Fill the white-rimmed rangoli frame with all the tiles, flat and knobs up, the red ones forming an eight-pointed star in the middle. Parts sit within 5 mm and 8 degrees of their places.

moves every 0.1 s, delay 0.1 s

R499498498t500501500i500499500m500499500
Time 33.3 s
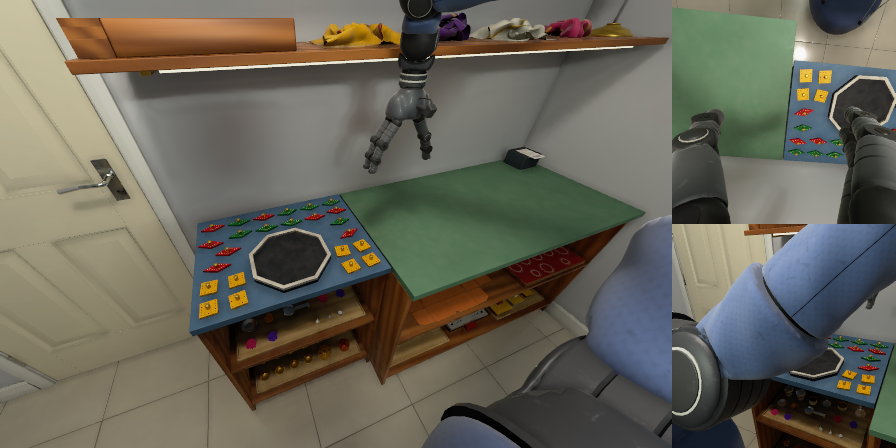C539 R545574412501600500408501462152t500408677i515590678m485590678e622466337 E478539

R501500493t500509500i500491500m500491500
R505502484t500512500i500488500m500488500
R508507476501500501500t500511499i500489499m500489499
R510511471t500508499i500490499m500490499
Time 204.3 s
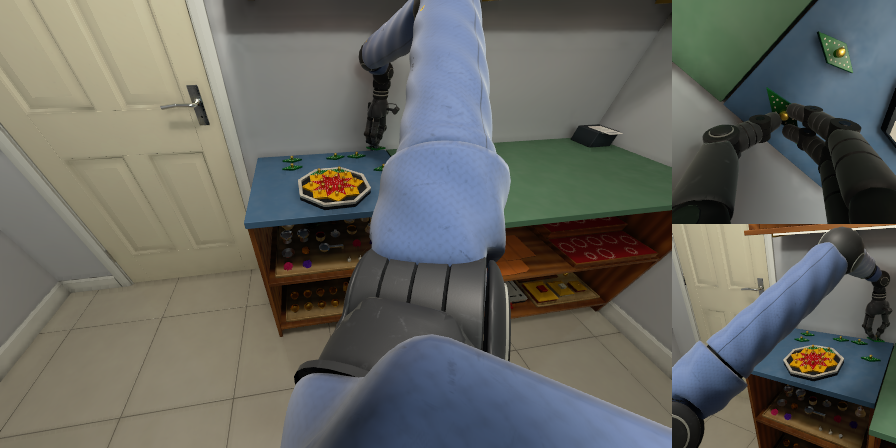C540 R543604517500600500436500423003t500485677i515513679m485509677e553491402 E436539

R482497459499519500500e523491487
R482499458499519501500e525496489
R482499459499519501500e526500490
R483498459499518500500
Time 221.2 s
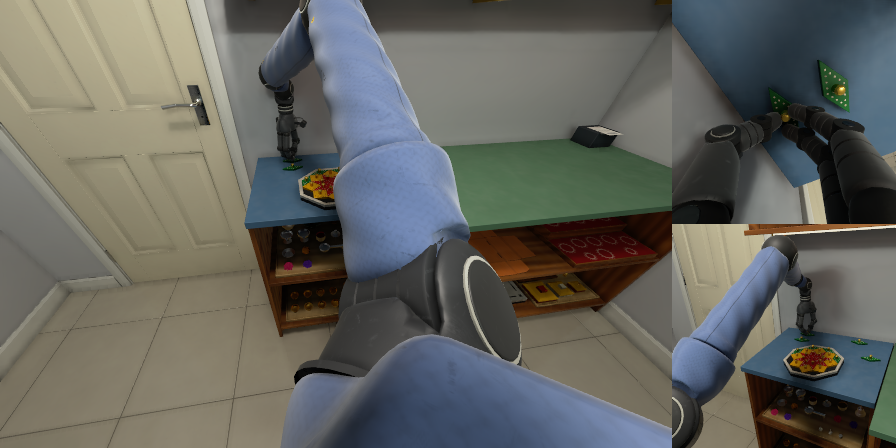C539 R451616511500600500460500408002t500486677i515514677m485508677e498495406 E436539

Rm500501500
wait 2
R501495498
R501488498
R501479495500503501500
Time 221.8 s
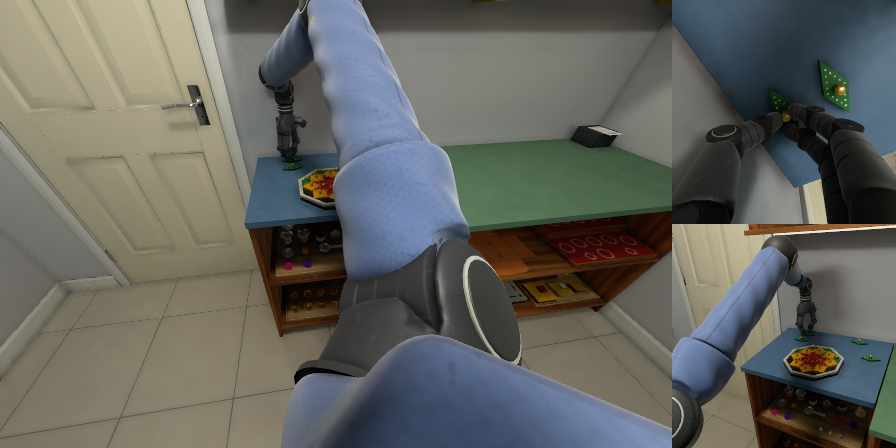C539 R451615511500600500460500408002t500487677i515515678m485509677e498494406 E436539

R502472491500507501500
R506474484500511500500
R508479477500514499500
R511487469500517500500
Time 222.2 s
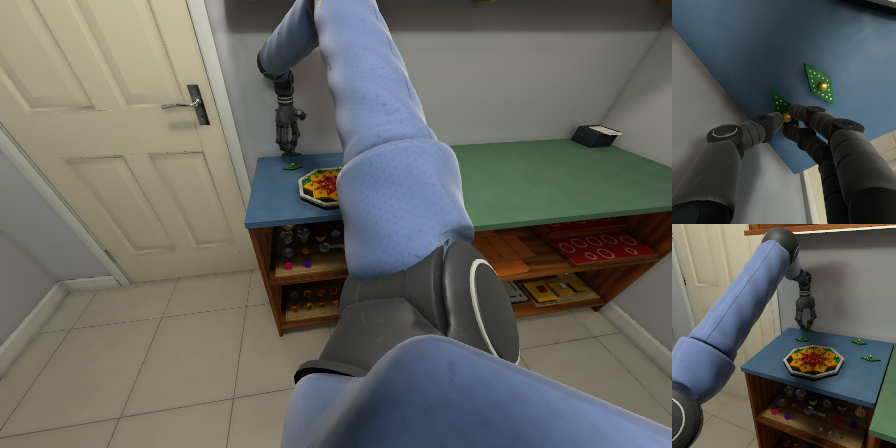C539 R452606508500600500452500412002t500488677i515515678m485509677e502488403 E436539

R514492463500518500500
R516495458499518500500
R515497456499518500500
R515498455499518500500
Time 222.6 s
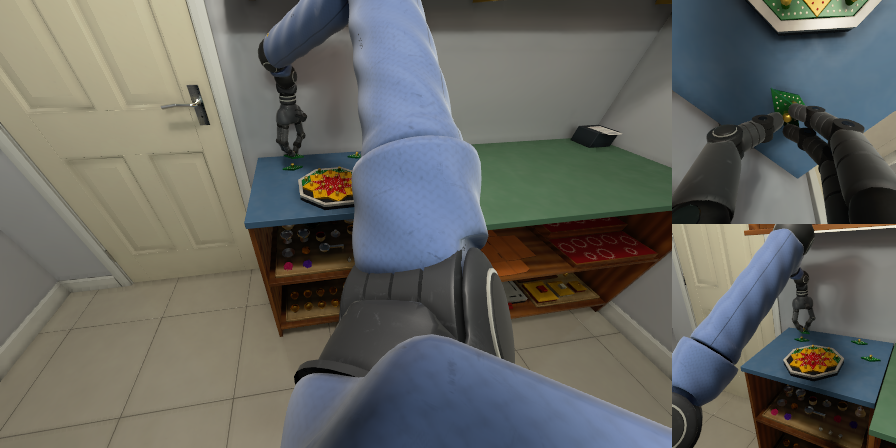C539 R457603494499600501432500427002t500488677i515515678m485509677e519480401 E436539

R516499455498518499500
R516499454498518499500
R516498455499518500500
R517498455499518500500e537504495
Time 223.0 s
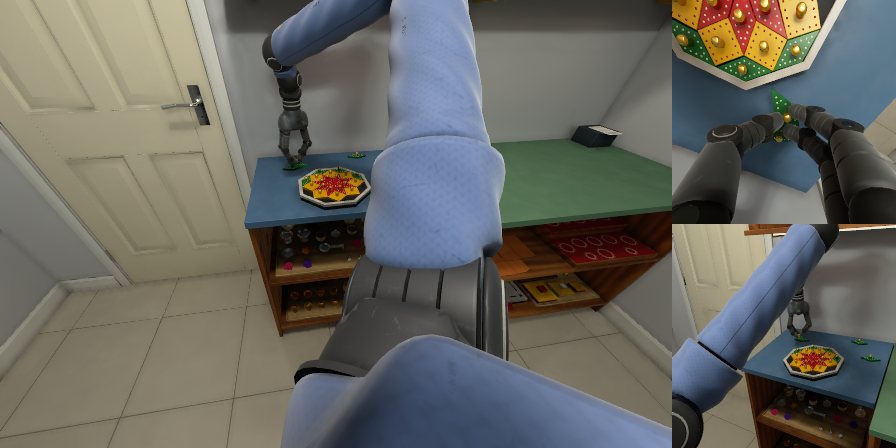C539 R464603473500600501413500450002t500488677i515515678m485509677e545479398 E436539

R516498455498518500500
R516499454498518499500
R516499455498518499500
R515499458499518499500
